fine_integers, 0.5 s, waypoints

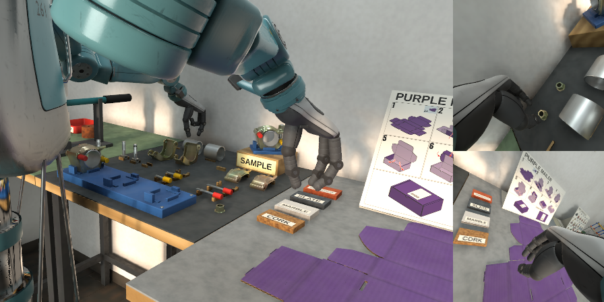R 518 -179 145, 0 1 -100, 100 0 0, 17, tips 15 31 124, 21 63 125, 4 63 125. L 485 580 55, 0 -1 -100, -92 -40 1, 14, tips 15 -26 125, 15 -67 125, 6 -43 74. Base. Camera 234 -693 335, 27 93 -25, 96 -27 6
51802,-17917,14535,-22192,-22132,-17,1662,1461,3115,12406,2137,6260,12542,440,6294,12537,48494,58005,5514,26227,-17164,16,1398,1525,-2634,12479,1509,-6742,12542,628,-4323,7449,0,0,0

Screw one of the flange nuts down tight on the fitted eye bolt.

51801,-17936,14526,-22189,-22131,-15,1725,1473,3095,12410,2138,6338,12514,438,6287,12540,48538,57999,1509,26220,-17317,-40,1407,1529,-2626,12502,1530,-6743,12501,622,-4325,7463,-12,10,2
